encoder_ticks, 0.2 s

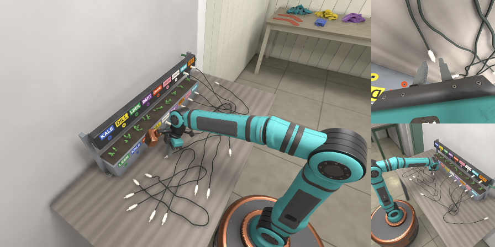R joints -14 -3 113 21 61 -70, 616 202 41, 9 35 -93, -97 26 0, 28. Camera 128 497 833, 53 -45 -72, -66 -75 -2
1893,2019,3330,2284,2745,1248,28

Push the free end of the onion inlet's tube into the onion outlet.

1894,2025,3350,2284,2723,1239,28
